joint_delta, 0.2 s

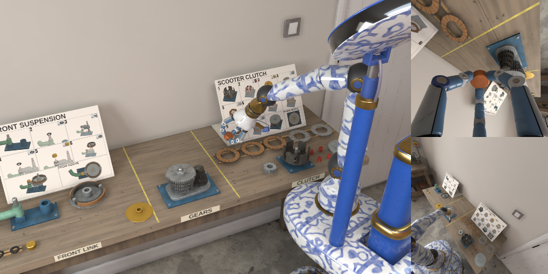R joints -12 -6 12 127 2 25 -82, 461 179 214, 52 22 -83, -27 96 9, 28, tips 0 -21 146, 19 11 146, -20 12 146. Torso joints 478. Base. Camera -620 1099 1162, 67 -49 -56, -60 -80 -2

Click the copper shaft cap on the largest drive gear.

R500517523484466499550485t500529483i463480471m535478473 B500500500
